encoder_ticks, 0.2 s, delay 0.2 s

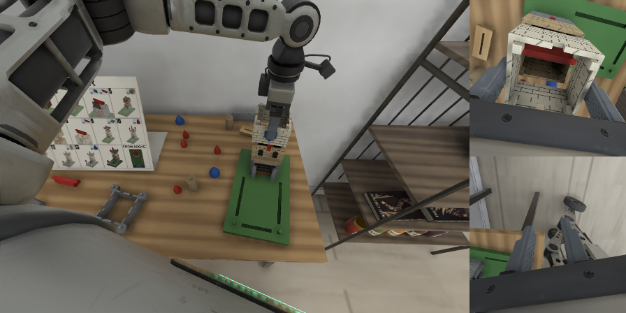R joints 52 86 -43 132 -86 99 100, 300 -330 240, 0 0 -100, -81 -59 0, 33. L joints 102 20 -103 87 102 -82 -16, 467 53 223, -1 1 -100, -99 -15 1, 88. Torso joints 461. Base. Head 20 53. Camera 110 25 526, 57 21 -79, 34 -94 0
2639,3026,1560,3552,1073,3169,3181,33,3205,2270,877,3038,3208,1111,1866,88,461,0,0,2048,2276,2647

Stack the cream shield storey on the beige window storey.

2638,3027,1560,3552,1073,3168,3181,33,3202,2263,875,3029,3204,1115,1867,78,461,0,0,2048,2274,2647
